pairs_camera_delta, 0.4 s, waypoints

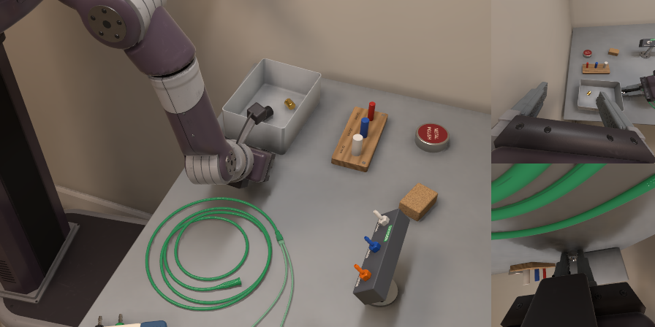R 30 -10 1171, 37 -4 93, -89 -30 35, 18. L 0 -367 1165, 77 57 28, -42 79 -45, 94. Camera 843, -4 -70 -71

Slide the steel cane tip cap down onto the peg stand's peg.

R: position x=+1 y=-12 z=-11 rotation rx=-1.6 ry=+0.3 rz=-0.5 grip=-18 | L: position x=+0 y=+0 z=+0
